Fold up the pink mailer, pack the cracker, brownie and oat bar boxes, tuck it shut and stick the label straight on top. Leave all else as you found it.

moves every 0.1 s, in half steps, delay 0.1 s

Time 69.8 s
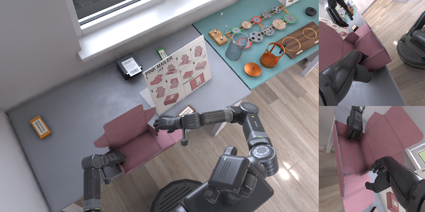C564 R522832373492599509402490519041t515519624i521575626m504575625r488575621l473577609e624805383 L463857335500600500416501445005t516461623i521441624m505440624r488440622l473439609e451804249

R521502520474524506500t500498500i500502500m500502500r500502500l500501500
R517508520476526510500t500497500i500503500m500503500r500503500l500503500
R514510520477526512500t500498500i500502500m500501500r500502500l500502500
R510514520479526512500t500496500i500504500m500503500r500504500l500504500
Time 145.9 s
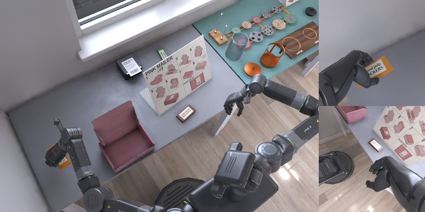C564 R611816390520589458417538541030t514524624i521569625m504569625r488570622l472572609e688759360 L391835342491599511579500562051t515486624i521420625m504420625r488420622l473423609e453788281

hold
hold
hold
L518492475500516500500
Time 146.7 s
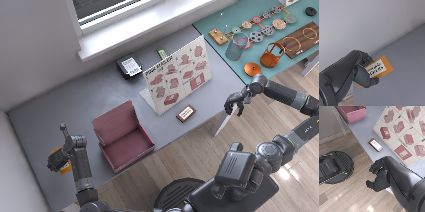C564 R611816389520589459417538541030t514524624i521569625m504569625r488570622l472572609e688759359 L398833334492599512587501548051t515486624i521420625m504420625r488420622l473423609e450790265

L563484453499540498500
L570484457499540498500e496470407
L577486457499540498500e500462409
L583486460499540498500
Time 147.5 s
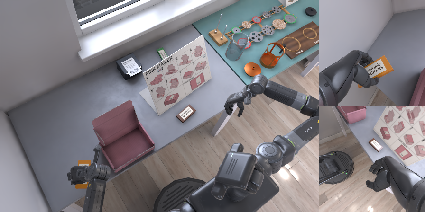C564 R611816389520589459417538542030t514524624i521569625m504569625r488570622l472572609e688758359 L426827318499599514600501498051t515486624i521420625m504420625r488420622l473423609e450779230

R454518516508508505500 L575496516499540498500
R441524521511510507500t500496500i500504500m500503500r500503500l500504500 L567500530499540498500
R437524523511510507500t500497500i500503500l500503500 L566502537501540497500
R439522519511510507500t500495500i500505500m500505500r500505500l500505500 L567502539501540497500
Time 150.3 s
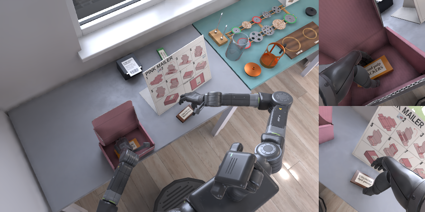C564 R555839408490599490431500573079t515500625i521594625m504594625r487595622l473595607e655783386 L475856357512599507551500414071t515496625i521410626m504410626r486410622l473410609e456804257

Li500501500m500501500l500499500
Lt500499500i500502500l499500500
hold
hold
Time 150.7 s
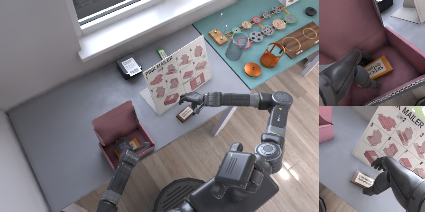C564 R555839408490599490431500573079t515500625i521594625m504594625r487595622l473595607e655783386 L475855357512599507551500414073t515497624i521409626m504409626r487409621l473408608e456804257

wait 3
L501496497
hold
hold
L502498499
hold
hold
R502520499 L502464496
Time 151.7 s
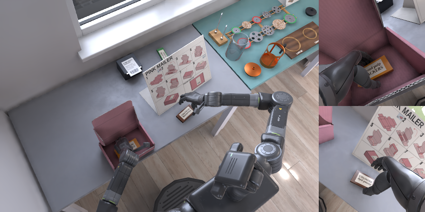C564 R555839408490599490431500573079t515500625i521594625m504594625r487595622l473595607e655783386 L476855357512599507552500414072t515497625i521410626m504409626r487409621l473408608e456804257

R503544501 L503428494
R502558499 L503400482
R502556499 L505394469
R502550499 L503390459500502500500e473444479
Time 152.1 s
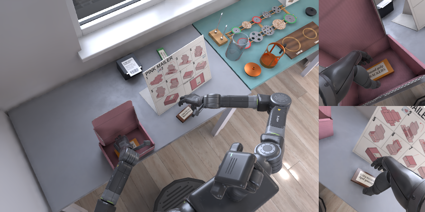C564 R555846408490599490431500573079t515500625i521594625m504594625r487595622l473595607e655786385 L476844355512599507552500414072t515497625i521410626m504409626r487409621l473408608e453800256

R501540497 L499390454499504498500
R501528497 L489394451499508498500
R500518500t500502500i500496500m500497500r500498500l500490502 L480394451500512500500
Rt500507500i500491500m500491500r500492500l500485502 L472396452500512500500
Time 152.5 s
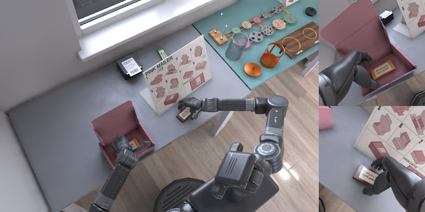C564 R556855408490599490431501572079t515500625i521594625m504594625r487595622l473595607e654790384 L476822346512599507549500413072t515497625i521410626m504409626r487409621l473408608e448789250

Rt500511500i500487500m500488500r500489500l500483502 L464394454500512500500
Rt500511500i500487500m500488500r500489500l500486501 L454400462498514501500
Rt500510500i500488500m500488500r500488500l500494500 L446402472497518502500
Rt500510500i500488500m500488500r500488500l500501500 L438404478498518504500
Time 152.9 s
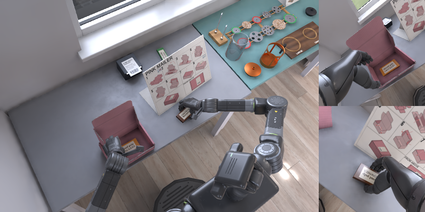C564 R555856408490599490431500573057t515510625i521581625m504582625r487584622l473576609e654790384 L469801337512599506541501409072t515497625i521410626m504409626r487409621l472408608e446777241

Rt501505500i499498500m500501500r500494500l500503500 L432404482499518503500
Rt502521497i499492499m500499499r500497499l500501500 L426410488499518503500
Rt503537492i499486497m500496498r500496499 L423416495498516504500
Rt502539490i500481496m500492498 L418422499499516505500
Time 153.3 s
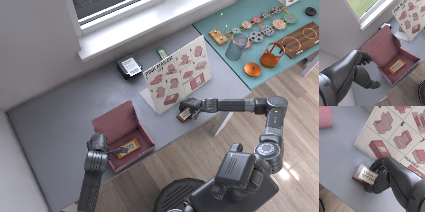C564 R555856408490599490431500573051t515511625i521577626m504578625r487576622l473577609e654790384 L455782333510599504529500404072t515497625i521410626m504409626r487409621l472408608e446770239

Rt502540488i500476494m500487497l500498500 L414426504500516504500t500498500i500502500m500502500r500502500l500501501
Rr501494499 L410430509499514503500t501493500i500503500
L414438511498514504500t500499500i500501500
Rt501539488l500499500 L444460508t500493500i500504500m500503499
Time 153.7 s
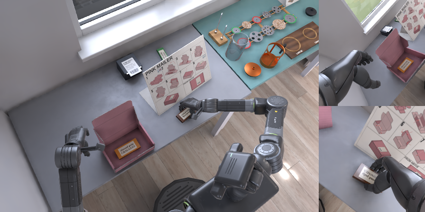C564 R555856408490599490431500573049t516514625i521578626m504577625r487577622l473575609e654790384 L437767334509600502519500402069t515495625i521411626m504411626r487410621l473409609e444767248

Lt500503500i500499500m499500500
L500496500501500502500
R503496498 L503498498t500504500m500499500
R502480499m501488497l500498500
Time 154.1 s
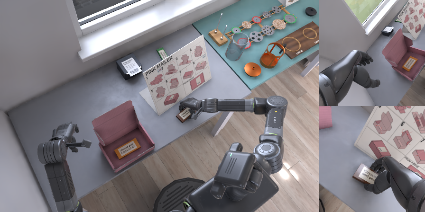C564 R555856408490599490431500573049t516513624i521577625m504577625r488576622l473574609e654790384 L430762335507600501515500401067t515494625i521412626m504411626r487411621l473410609e444764254

R502458499
R499428498
R500412493e508460509
R493408476
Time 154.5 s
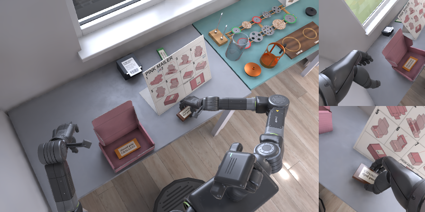C564 R555849408490599490431500573049t516513624i522577625m504577625r488576622l473573609e655787385 L430762335507600501515500401069t515495625i521411626m504411625r487411621l473410609e444764254

R488422460
R490454467
R495480484
Rt500540488l500499500
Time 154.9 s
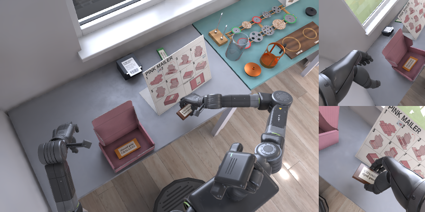C564 R553834402490599490431500573049t516513624i522577625m504577625r488576622l473572609e655782387 L430762335507600501515500401069t515495625i521411626m504411625r487411621l473410609e444764253

hold
hold
hold
hold
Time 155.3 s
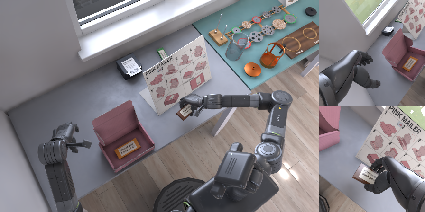C564 R553834402490599490431500573049t515513624i522577625m504577625r488577622l473572609e655782387 L430762335507600501515500401069t515495625i521411626m504411625r487411621l473410609e444764253

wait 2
R475488466500502500500
R449478433500504500500
R431472411501506502500
R430476416500508500500e408526524 L501498497
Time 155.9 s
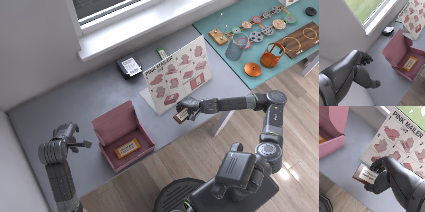C564 R547831394490599490433500574049t515513624i522577625m504577625r488577622l473572609e649784388 L430762335507600501515500401069t515495625i521411626m504411625r487411621l473410609e444764253

R426480418500508500500e394524521 Le500494496
R422484423500506500500e380524513
R420486427500506500500e378524505
R415490432500506500500e372522496
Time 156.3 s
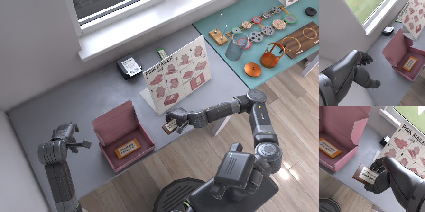C564 R531828377489599491436500577049t515513624i522577625m504577625r488577622l473572609e629790392 L430762335507600501515500401069t515495625i521411626m504411625r487411621l473410609e444763253

R412492434500506500500e371516486
R411494436500506500500e377512477
R412494438500508500500e379508469
R412498438500508500500e384506461
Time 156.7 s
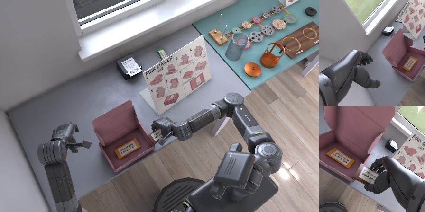C564 R513827364489599491440501580049t515513624i522577625m504577625r488577622l473572609e603793390 L430762335507600501515500401069t515495625i521411626m504411625r487411621l473410609e444763253

R407496446501506502500e390500456
R403498457501506502500e399496451
R399500474501506502500e405490449
R397506487501506502500e414476453
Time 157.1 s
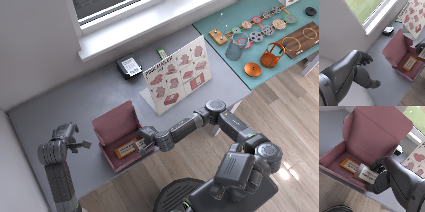C564 R493827354489599492444501583049t515513624i522577625m504577625r488577622l473572609e581794381 L430762335507600501515500401069t515495625i521411626m504411625r487411621l473410609e444763253

R413524502501506502500e434464467
R433544512e454476474
R461564516e478506478
R480572514e492526479
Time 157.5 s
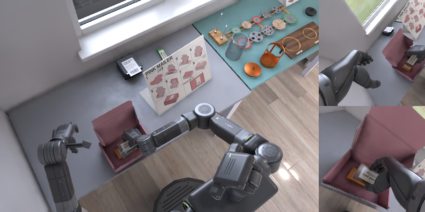C564 R476834354489599493447500585049t515513624i522577625m504577625r488577622l473572609e567789373 L429763335507600501515500401069t515495625i521411626m504411625r487411621l473410609e444763253

R494570510e500530484
R501560506
R504546502
R503532501
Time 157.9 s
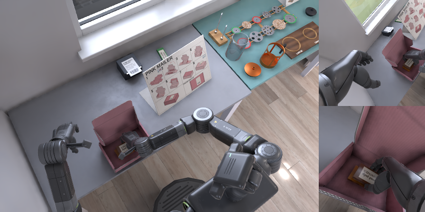C564 R474847356488599493447500585049t515513624i522577625m504577625r488577622l473572609e566794370 L430762335507600501515500401069t515495625i521411626m504411625r487411621l473410609e444763253

R503516501
hold
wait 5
R504496500
hold
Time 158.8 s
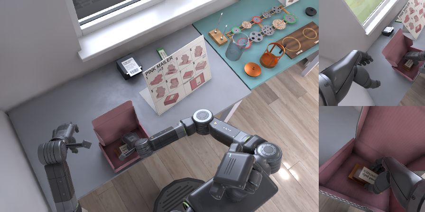C564 R474851356488599493447500585049t515513624i522577625m504577625r488577622l473572609e567796369 L430762335507600501515500401069t515495625i521411626m504411625r487411621l473410609e444763253

hold
R503498501
hold
Rt500521497i499488498m500494499r500497499
Rt499500500i500499500m500499500r500500501
Rt500499500i500501500m500501500r500501500l500501500
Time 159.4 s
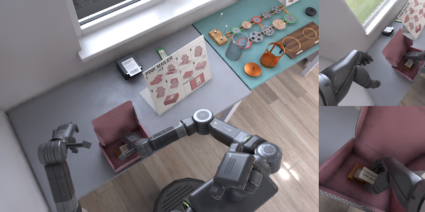C564 R474851356488599493447500585050t515513625i521577625m504577625r488577622l473572609e567796369 L430762335507600501515500401069t515495625i521411626m504411625r487411621l473410609e444763253

Rt500499500i500502500m500502500r500502500l500502500
Rt500499500i500502500m500503500r500503499l500504500
Rt500499500i500503500m500503500r500503500l500504500
Rt500493499i500508500m500508500r500508500l500513500
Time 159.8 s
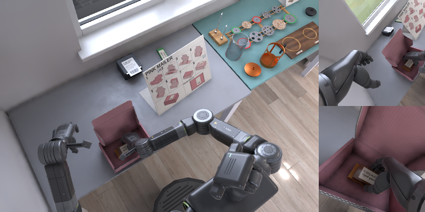C564 R474851356488599493447500585055t515510625i521580626m504580626r487580622l473574609e567796369 L430762335507600501515500401069t515495625i521411626m504411625r487411621l473410609e444763253

Ri500510500m500509500r500509500l500513500
Rt500495500i500506500m500506500
Rt500499501l500503500
R502478499l500502500
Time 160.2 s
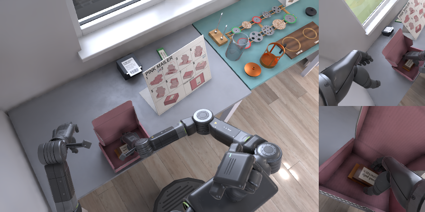C564 R474851356488599493447500585070t514503624i521589626m504588626r487589622l473588609e567796369 L430762335507600501515500401069t515495625i521411626m504411625r487411621l473410609e444763253

R502444499l499503499
R510412497t501501500e495460519
R524398490e500450528
R542408485500498500500t500503500i500497500m500498500r500497500l499500500e510450533
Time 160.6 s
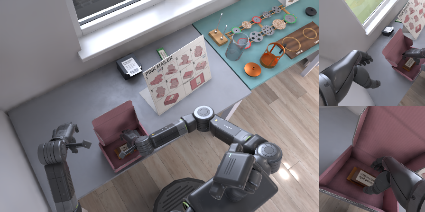C564 R475839356488599493447500585069t515504625i521589626m504588626r487589622l473589609e567792371 L430762335507600501515500401069t515495625i521411626m504411625r487411621l473410609e444763253

R556432485500494500500t500499500i499500500m500499500e526464536
R570458489499492498500t500509500i499495500m500497500r500495500l500497500e540482537
R583470495499490498500t500501500i500499500r500498500l500501499e554494540
R593476503499490498500t500503500i500496500m500495500r500495500l500500499e566496545
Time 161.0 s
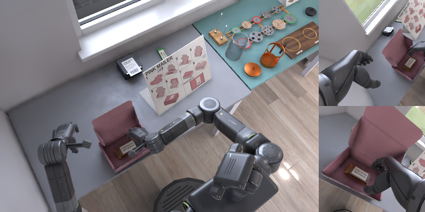C564 R487826353488599492444500583062t515509625i521586626m504586626r487585622l473585610e572785379 L430762335507600501515500401069t515495625i521411626m504411625r487411621l473410609e444763253

R594482514499490498500t500502500i500496500m500495500l499502499e575496544
R594486526500490500500m500495500r500495500l499496499e584492543
R593490540500490500500i500495500m500495500r500496500
R595492551499492498500t500503500i500495500m500495500r500495500l499496498
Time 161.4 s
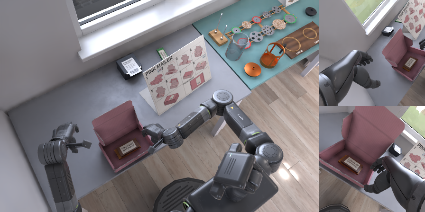C564 R505823357488599492438499578055t515511625i521581626m504581626r488580622l473581611e587784388 L430762335507600501515500401069t515495625i521411626m504411625r487411621l473410609e444763253

R600492559499494498500t500504500i500495500m500496500r500497500l499501499
R601492561i500495500m500496500r500496500l500497500
R602492563500496500500t500504500l500497500e631480513
R601494561500496500500t500505500i500496500m500496500r500496500l500496500e635474504
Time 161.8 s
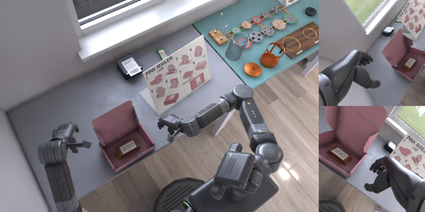C564 R525822369489599491435500576045t515515625i521575626m504575626r488575622l473578610e611783395 L430762335507600501515500401069t515495625i521411626m504411625r487411621l473410609e444763253

R600494564500496500500t500505500r500498500l500497500e637472491
R599496562499496498500t500505500i500497500m500497500r500497500l500497500e637476480
R602498563499496498500t500505499i500496499m500498499e634472467
R581498547t501515497i500491498m500495499e604474468
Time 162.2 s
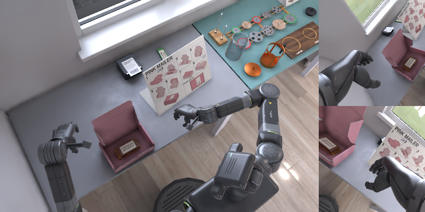C564 R545821382490599491433500574036t515520625i521571626m504571626r488572622l473574609e639778394 L430762335507600501515500401069t515495625i521411626m504411625r487411621l473410609e444763253

R542498524t500502500i501500500m500499500
R510498506i500503501
R500500500500500500500
hold
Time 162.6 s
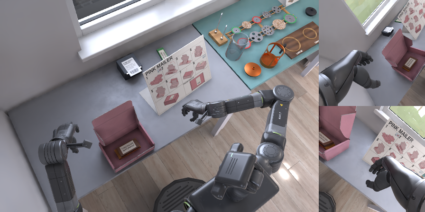C564 R553821387490599491432500573030t515525624i521570625m504570625r488571622l473573609e653774389 L430762335507600501515500401069t515495625i521411626m504411625r487411621l473410609e444763253

hold
hold
B502500496
B504501489
B507501480
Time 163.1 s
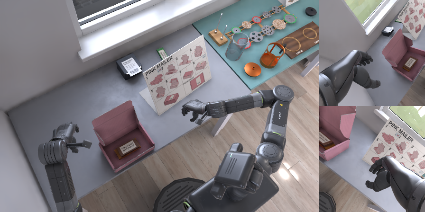C564 R553821387490599491432500574032t515524625i521571626m504570625r488571622l473573609e653774389 L430762335507600501514500401069t515495625i521411626m504411625r487411621l473410609e443763253

B511502472
B515502464
B517502456
B519502450
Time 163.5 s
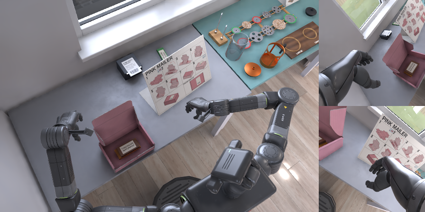C564 R558821391489599492437500578032t515524625i521571626m504570625r488571622l473573609e658774386 L432762347507600501508500400069t515495625i521411626m504411625r487411621l473410609e439763268

B522503442
B525503436
B526503431
B528503427
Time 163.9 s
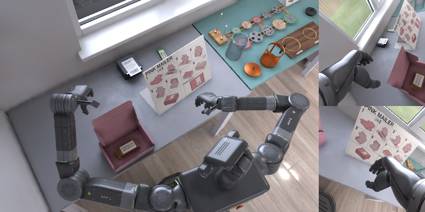C564 R572821400488599494453500588032t515524625i521571626m504570625r488571622l473573609e669774378 L440762380507600499490500401069t515495625i521411626m504411625r487411621l473410609e433763298

B530503423
B531503421
B532504417
B532504416
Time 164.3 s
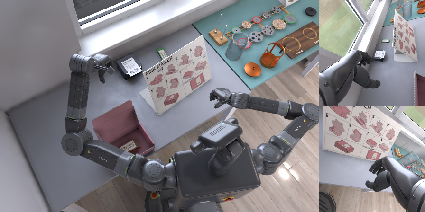C564 R591821408487599496474500597032t515524625i521571626m504570625r488571622l473573609e681774364 L458762419507600498467500405069t515495625i521411626m504411625r487411621l473410609e433763340

B532503417
B533503416
B532503417
B530503421
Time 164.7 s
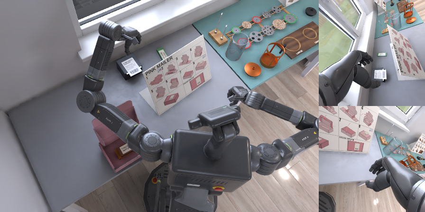C564 R614821411486599500499500600032t515524625i521571626m504570625r488571622l473573609e690774346 L488762455506600496445500417069t515495625i521411626m504411625r487411621l473410609e443763385

B529503424
B528503427
B526503432
B524503437
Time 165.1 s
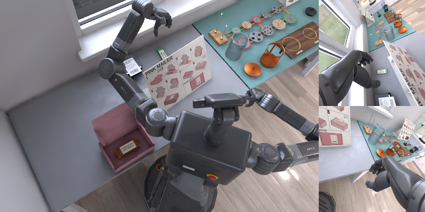C564 R635821409486599503522500598032t515524625i521571626m504570625r488571622l473573609e694774328 L523762481505600494427500432069t515495625i521411626m504411625r487411621l473410609e463763422

B522503443
B520503450
B517502457
B514502463
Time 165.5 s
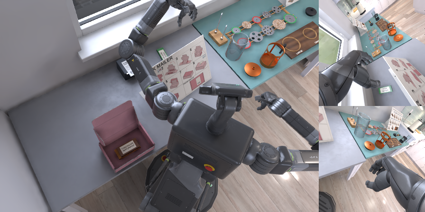C564 R651821405487599505539500592032t515524625i521571626m504570625r488571622l473573609e695774314 L552763495504600494416500445069t515495625i521411626m504411625r487411621l473410609e483763448

B511502472
B508501480
B504500488
hold
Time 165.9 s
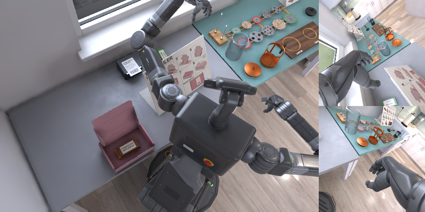C564 R658821401488599506547500588032t515524625i521571626m504570625r488571622l473573609e694774307 L568762500503600493412500453069t515495625i521411626m504411625r487411621l473410609e496763459

hold
hold
R500498500
hold
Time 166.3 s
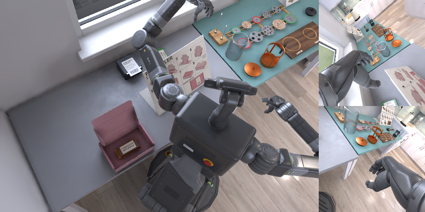C564 R659821400488599507547500588032t515524625i521571626m504570625r488571622l473573609e694774306 L569762499503600494411500454069t515495625i521411626m504411625r487411621l473410609e497763460

hold
hold
hold
L456500505502502500500
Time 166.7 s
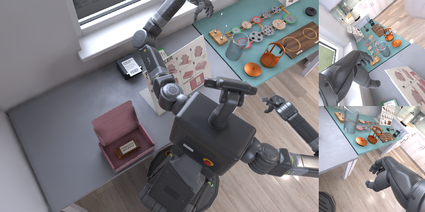C564 R659821400488599507547500588032t515524625i521571626m504570625r488571622l473573609e694774307 L570762500503600493411500454069t515495625i521411626m504411625r487411621l473410609e497763460

L413504516502502502500
L386508521504502501500
L387516519504504501500
L391524518505504503500
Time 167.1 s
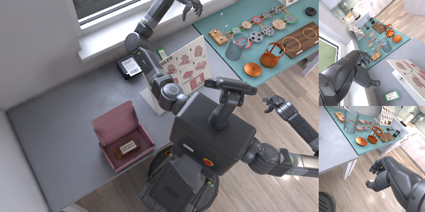C564 R659821400488599507547500588032t515524625i521571626m504570625r488571622l473573609e694774307 L553764503503600496411501455069t515495625i521411626m504411625r487411621l473410609e488764456

L401534516505504503500
L415552515505504503500
L429572512505504503500
L455592507
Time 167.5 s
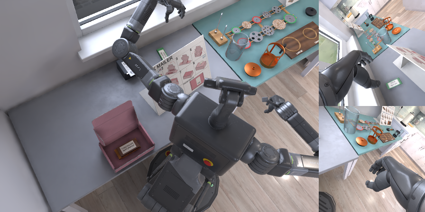C564 R659821400488599507547500588032t515524625i521571626m504570625r488571622l473573609e694774307 L533773507501600499409500458069t515495625i521411626m504411625r487411621l473410609e474764447

L476602503
L490608500
L494608499
L498604498
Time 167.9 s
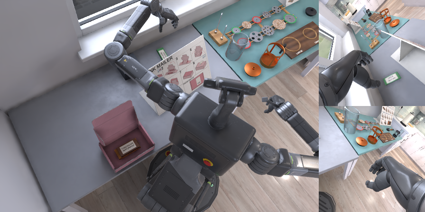C564 R659821400488599507547500588032t515524625i521571626m504570625r488571622l473573609e694774307 L528795508500600499409500459069t515495625i521411626m504411625r487411621l473410609e464761438

L500596498
L502594498
L502590500
L502590500
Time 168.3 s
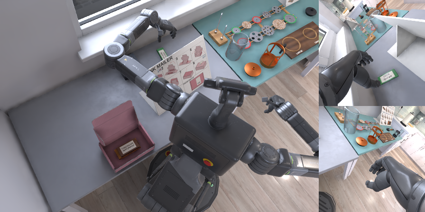C564 R659821400488599507547500588032t515524625i521571626m504570625r488571622l473573609e694774307 L528815508500600499409500459069t515495625i521411626m504411625r487411621l473410609e462761436

L502590498
L502592498
L502584500
L502556498
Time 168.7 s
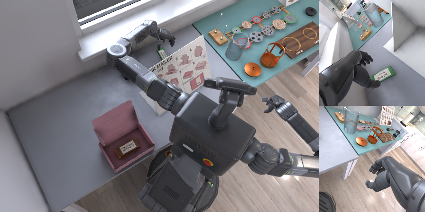C564 R659821400488599507547500588032t515524625i521571626m504570625r488571622l473573609e694774307 L528834508500600499409500459069t515495625i521411626m504411625r487411621l473410609e464764437

hold
hold
L502496498
hold
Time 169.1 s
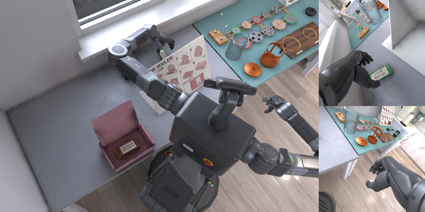C564 R659821400488599507547500588032t515524625i521571626m504570625r488571622l473573609e694774307 L528839508500600500409500459069t515495625i521411626m504411625r487411621l473410609e465767438

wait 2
L504498499
hold
L504498499
hold
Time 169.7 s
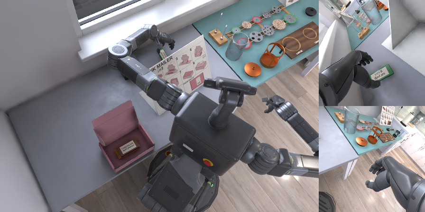C564 R659821400488599507547500588032t515524625i521571626m504570625r488571622l473573609e694774307 L528839508500600500409500459069t515495625i521411626m504411625r487411621l473410609e465767439

hold
hold
L502520500
L500544498502502500500
L500558498
